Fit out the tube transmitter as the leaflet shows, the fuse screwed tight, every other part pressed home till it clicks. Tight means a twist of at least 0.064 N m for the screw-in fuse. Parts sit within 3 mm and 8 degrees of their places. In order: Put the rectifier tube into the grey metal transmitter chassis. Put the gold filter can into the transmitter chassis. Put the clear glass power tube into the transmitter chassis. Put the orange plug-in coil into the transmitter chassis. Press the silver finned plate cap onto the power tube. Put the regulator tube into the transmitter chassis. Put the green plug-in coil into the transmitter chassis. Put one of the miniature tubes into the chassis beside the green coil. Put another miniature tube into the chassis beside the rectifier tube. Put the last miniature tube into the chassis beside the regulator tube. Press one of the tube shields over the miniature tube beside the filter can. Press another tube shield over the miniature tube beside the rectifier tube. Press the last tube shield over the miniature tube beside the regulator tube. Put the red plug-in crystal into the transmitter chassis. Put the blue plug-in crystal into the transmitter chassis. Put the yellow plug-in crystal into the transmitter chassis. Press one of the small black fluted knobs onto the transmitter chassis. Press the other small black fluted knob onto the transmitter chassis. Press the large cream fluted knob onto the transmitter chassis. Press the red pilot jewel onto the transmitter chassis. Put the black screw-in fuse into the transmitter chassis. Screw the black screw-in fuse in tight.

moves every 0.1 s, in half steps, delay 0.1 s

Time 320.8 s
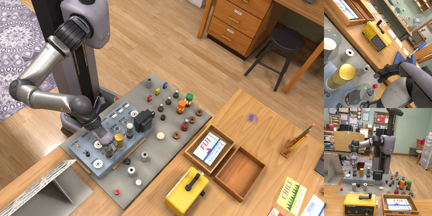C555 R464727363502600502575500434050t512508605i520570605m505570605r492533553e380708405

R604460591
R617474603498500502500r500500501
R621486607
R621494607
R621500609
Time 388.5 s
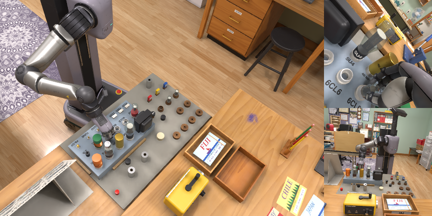C555 R460745383500600500570500428013t513525604i521551605m504550605r491536547e376715430

R500500500t500498500i500502500m500502500
R500498500t500497500i500503500m500504500
R500492502t500497500i500504500m500505500
R500472502t500495500i499506500m500506500r500499504
R504448504t500497500m501505500r500498505
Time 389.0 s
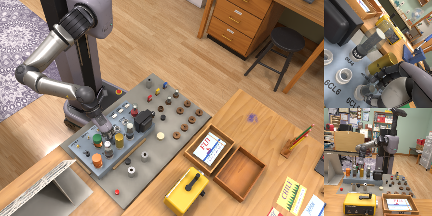C555 R460745383501600500570500428021t513521604i521555605m504555605r491536547e376714430

R513418511500506500500t500495500i499507500m501507500r500498506
R525396523500510500500r500499505
R548394544500514500500i500503500
R571404565500518500500
R592426582500520500500r500500501
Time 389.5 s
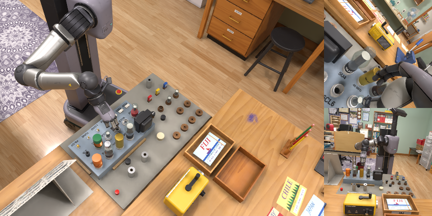C555 R465727387501600500565500424034t513516604i520563605m505563605r491534555e379708424

R602446594500522502500
R608466597500524502500
R611480601500526500500
R613492603500526500500
R613500603500526498500
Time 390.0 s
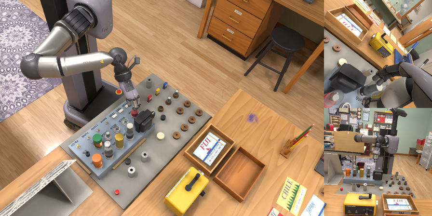C555 R487717406500600500552500414035t513516604i520563605m505563605r491534555e397682412

R613508603500526500500
R613516603500526498500
R611528603502526498500
R609542601502526498500
R600562594500524498500e659502563
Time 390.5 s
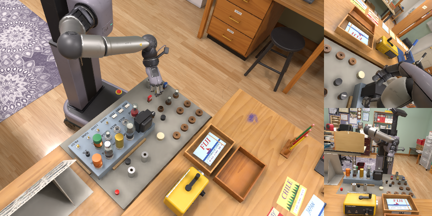C555 R510721427500600500534500406035t513516604i520563605m505563605r491534555e432657416

R592580586500522500500
R573602571500520500500
R554614554500518498500
R531606533500514498500e570560533
R515584517
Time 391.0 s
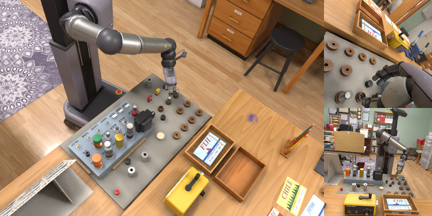C555 R527742443499600500518500402035t513516604i520563605m505563605r491534555e465664431

R504550508500504498500
hold
hold
hold
hold
hold
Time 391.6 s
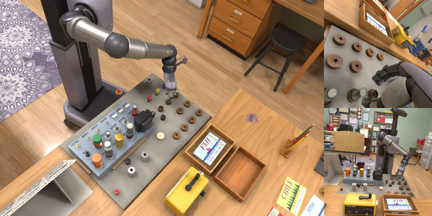C555 R528749443500600500516500401035t513516604i520563605m505563605r491534555e468668432

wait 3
R498516502t500503500i500499500m500499500
R496532502t500510498i499495499m500496499r500500498
R496542502t500501500i500499500m501500500r500500501
R498542500t500507499i500496499m500496499r500500499
R500532502t500499501i500498501m500498501r500500501
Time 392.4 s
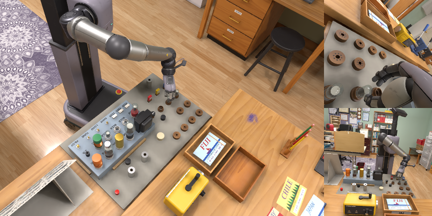C555 R528754443500600500516500401028t513521604i520560605m505561605r492533555e469670432

R500520502t500502501i500497501m500496501
R500508502t500502501i500497501m500496501
Rt500504500i500494500m500495500
R498502502t500504500i500493500m500494500
Rt500505500i500493500m500494500
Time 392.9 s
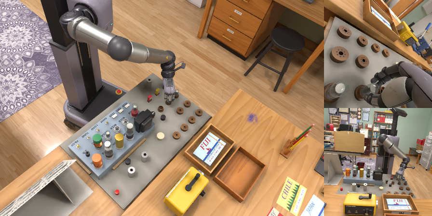C555 R528757443500600500516500401018t513524605i520555606m505555605r491534555e470672433

R500500502t500499500i500499500m500495500
R500498502t500506498i499495498m500497498
R500492502t501516494i498491496m500494496r500500498
R500484502t502521493i499490496m500493496e494498494
R500470502t502519494i499491497r500500497
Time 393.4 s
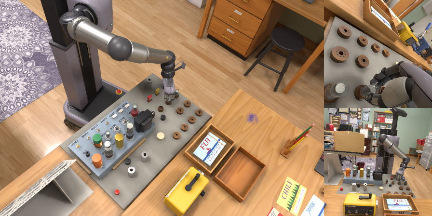C555 R528757443500600500516500401014t512525604i520551605m505552605r491534554e470672433

R498458500
R498456502r500500498
R498460502i498490497r500500498
R500474502
Rr500500498
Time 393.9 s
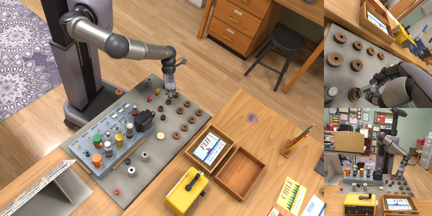C555 R528750443500600500516500401013t513526604i521551606m506552605r492534551e468669432

hold
Rr500501498
hold
R498498502
R498484502t503518494r500501499
R496460500
R490426492e469464485
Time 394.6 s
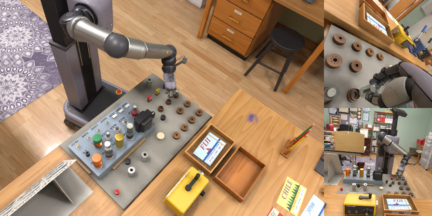C555 R528748443500600500516500401013t513526604i521551606m506552605r491535548e467668432

R475394481e449450476
R454380462r500501499e422444463
R431384445e398446452
R411404428t503520493i497489496m499491497e377462443
R396426415t504523491i497488495m499490496e361482440
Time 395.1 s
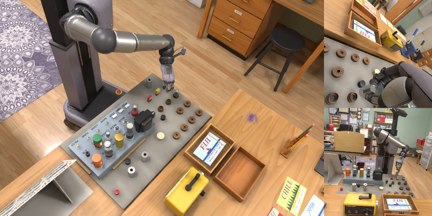C555 R521729438501600500516500401013t513526604i521551606m506552605r491536547e455658426

R386450407t504525490i497486495m499489495e351506441
R381470401500502500500e343530445
R379486401e340556451
R379498399
R379514401500500500500
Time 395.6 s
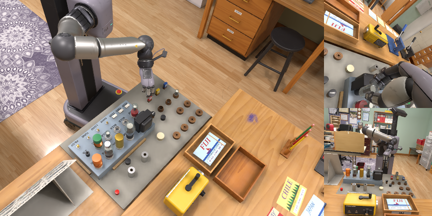C555 R495718415501600500516500401013t513526604i520551606m505551605r491536547e417663412

R382530403
R392554413
R407580424
R431596445
R456598466
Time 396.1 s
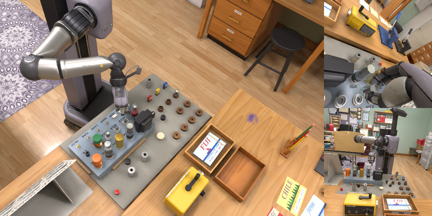C555 R472727396502600501516501401013t513526604i520551606m505551605r491536547e391692414

R477582483
R492554492
R498530498
hold
hold
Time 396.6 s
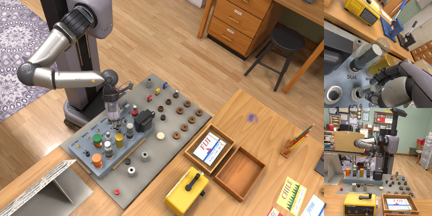C555 R468741393501600500516500401013t513526604i520551606m505551605r491536547e387697416

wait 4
R502498502
hold
hold
hold
R502500502498500498500
R502502502496500498500
R502506504t502524490i497486494m500490495
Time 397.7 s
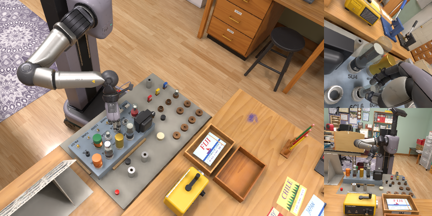C555 R468741393502600500516499401013t513526604i520551606m505551605r491536547e387697416

R500510504
R500512502
R500512502
hold
hold
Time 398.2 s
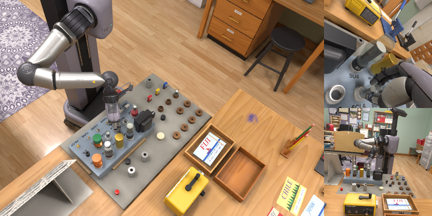C555 R468743393502600499516498401013t513526604i520551605m506552605r491536547e387697416

hold
hold
R502502500
R502504500
R500510502
R500516502
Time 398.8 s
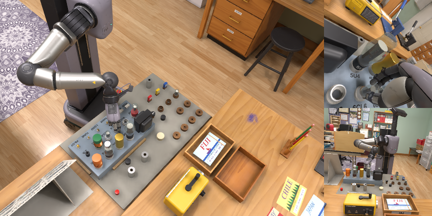C555 R469744393502600499516498401013t513526604i520551605m506552605r491536547e388697416

R500518502
R500522502
R500522502
R500522500
hold
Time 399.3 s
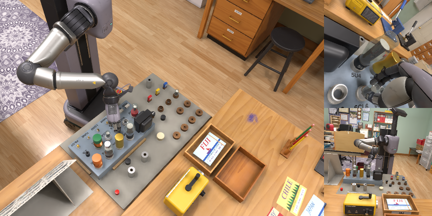C555 R469746393503600498516497401013t512526604i520551605m506552605r491536547e388697416

hold
R500520502
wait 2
R500506502
R500494502
R500490502
R500488502
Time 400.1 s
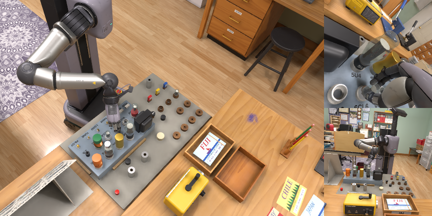C555 R469745393502600499515498401013t512526604i520551605m506552605r491536547e388697416

R500488502
hold
hold
R500496502t502519493i499490496m499491496
R500500502t501507498i500497499m500497499
R500502502t500499500i500501500m500501500
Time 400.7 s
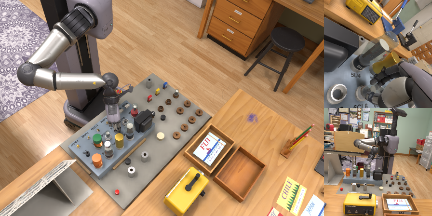C555 R469745393502600499516498401013t512526604i520551605m506552605r491536547e387697416

Rt500498500i499502500m500502500
R502500502t500497500i499503500m500503500
R500492502t500496500i499504500m500504500
R500472502t500495500i500506500m500506500r500499504
R500446502t500497500m500504500
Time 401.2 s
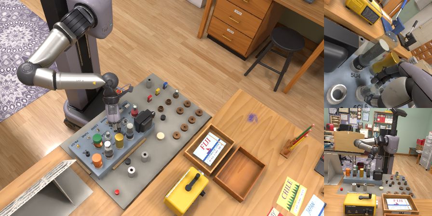C555 R469745393502600499516498401022t512521604i519556605m506556605r491536547e388697416

R502420504t500495500i500506500m500506500r500499504
R508402508r500499504
R527406525i500503500r500499504
R550420546500502500500
R579446571r500499502
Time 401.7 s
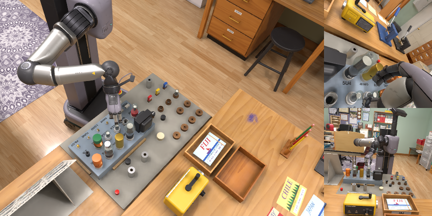C555 R472726396503600499515498401035t512516604i520563605m506563605r492534554e392690413

R598466588500504502500
R611484599r500500501
R615494605502504502500e661380515
R617500609502504500500e666410531
R617502609502504500500e664438543
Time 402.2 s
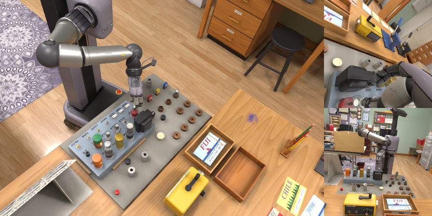C555 R492722413501600498513498401035t512515604i520563605m506563605r492534556e414665412

R617506609e659456553
R617510609502502500500e653476563
R615518607502504500500e645492572
R613528605e638510578
R609544601502504500500e630528582
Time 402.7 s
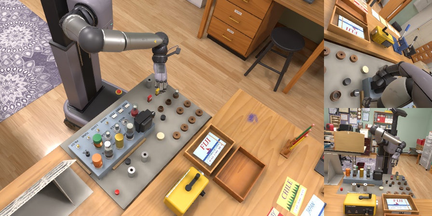C555 R516724435500600499510499400035t512515604i520563605m506563605r492534556e448655423

R602560598e620544583
R590582584500502500500e606562577
R571598569500502500500
R546598544
R525582523
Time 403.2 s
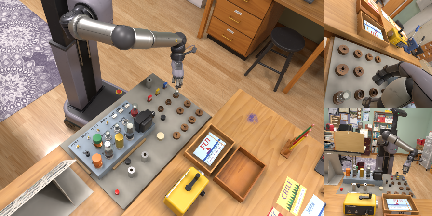C555 R536740453499600500507500400035t512515604i520563605m506563605r492534556e473665440

R510552510
R502524502500500498500
hold
R498500500
hold
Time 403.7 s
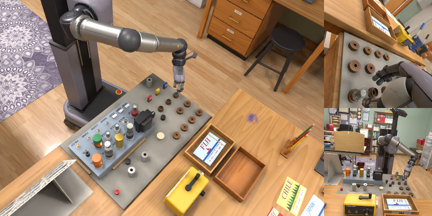C555 R538749455500600500507500400035t512515604i520563605m506563605r492534556e478671444

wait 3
R498498500
hold
hold
R498498502
hold
hold
R498514502t500504500i500498500m500499500
R496530504t501510498i500495499m499495499r500500498
R496542504t500502500i500499500m500499500r500500499
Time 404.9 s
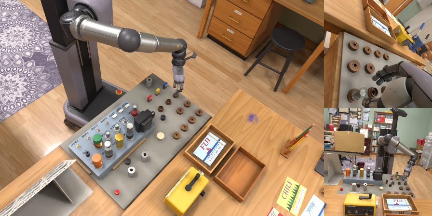C555 R538749455500600500507500400034t512516604i520563605m506563605r492534556e478671444

R498542502t501508499i500495499m500496499r500500499e506526502
R500532502t500499501i500498501m500498501r500500501e506524502
R498520502t500502501i500496501m500496501e504518500
R500508502t499502501i500496501m500496501
Rt500504500i500493500m500495500
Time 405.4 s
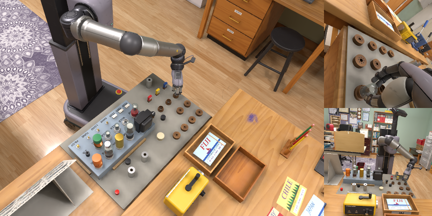C555 R538757455500600500507500400023t513522604i520558606m505558605r492534555e479676445

R500500500t500505500i500492500m500494500
Rt500501500i500496499m500494500
R498500502i500499499m500496500
R498498502t501511497i499492498m500496498r500500499
R498494502t502521493i498488497m499493496r500500497
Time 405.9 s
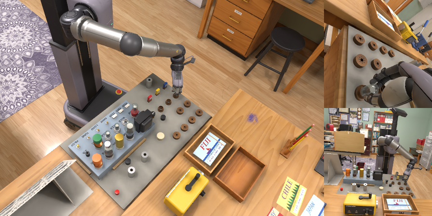C555 R538757455500600500507500400016t512523605i520552606m505552606r492534555e479676445

R500484502i498488496
R500470502t502520493i498488496m500492496
R498458502r500500498
R498456502t503520493r500500498
R498460500r500500498
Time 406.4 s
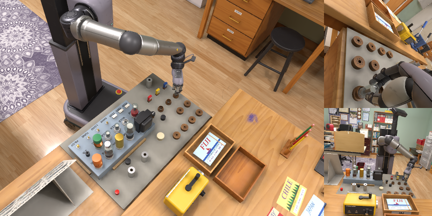C555 R538754455500600500507500400013t512526605i521551606m506552605r492534552e479674444

R500474500
Rm499491496r500500498
hold
hold
R498498502t504520493r500501498
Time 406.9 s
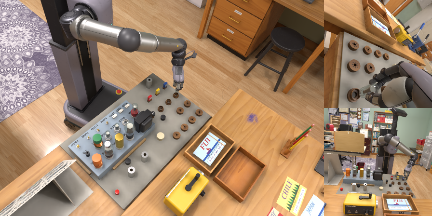C555 R538749455500600500507500400013t512526604i521551606m505552605r492534549e478671444

hold
R498486502
R498464500e492486492
R492434496i497488495r500501499e481470485
R483402489
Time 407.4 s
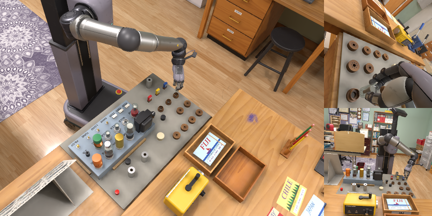C555 R538747455500600500507500400013t513526605i521551606m505552605r492535547e477670444

R467384473
R450378460500500498500
R431390445t503522492i497487495e413438440
R417406432t504524491i497486495m499490496e399452430
R404426420t504527489i496485494m499489495e387466427
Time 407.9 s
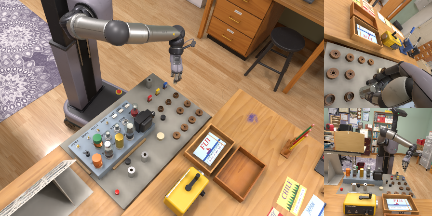C555 R530725449501600500507500400013t513526605i521551606m505551605r492536546e466657436

R396444413500500500500e377478427
R392462409i497484494e369494430
R390476407500500498500e365512434
R388486407e361528440
R388496407e357546446
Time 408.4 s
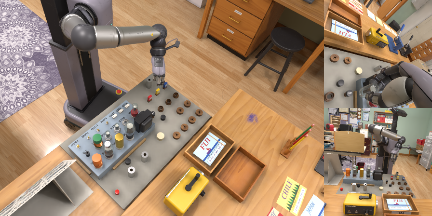C555 R509713430502600500507500400012t513526604i522551606m504551605r492536546e440653421

R388506409e358566456
R390518409
R398534416500500500500
R413554430
R436578449
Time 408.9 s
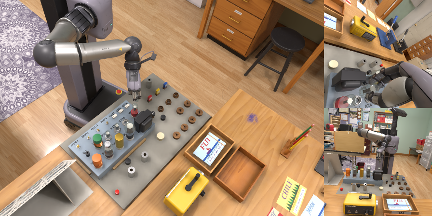C555 R486715410503600500507500400012t513526604i522550606m505551605r492536546e409667412

R461600470
R481608487i495484493
R494600496
R498578500
R498550502
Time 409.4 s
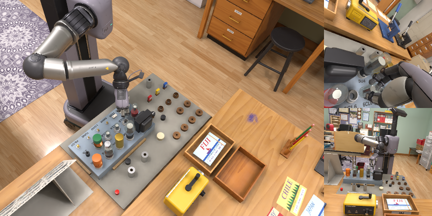C555 R477736403503600501507500400012t512526604i522550606m504551605r492536546e400681411

R500528502
hold
hold
hold
R500498502
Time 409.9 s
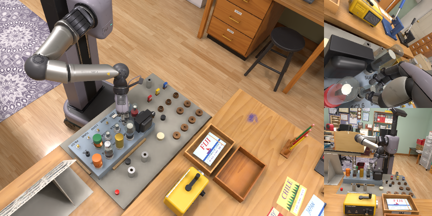C555 R477741403503600500507500400012t512526604i522550606m504551605r492536546e401681411

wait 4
R502498502
hold
hold
Rt505526489i495483493
hold
hold
R502502502498500502500
R502504502498500504500
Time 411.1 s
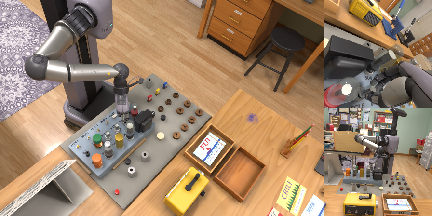C555 R477741403503600500507500400013t514526605i518551606m504551605r492536546e401681411

R502506502
R500508500
R500510500
R500512502t502526489i499483493m501490495
hold
